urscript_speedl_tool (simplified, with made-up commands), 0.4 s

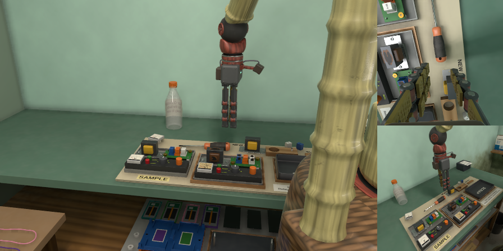R 131 370 979, 1 100 -1, 29 1 96, 38. Base. Camera 1375, 0 37 93, 100 1 0

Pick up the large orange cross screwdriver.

speedl(in_tool([0.074, 0.003, 0.069, 0.01, 0.00, -0.19]), a=5)
rq_move(182)
set_base([0.000, 0.000, 0.000])
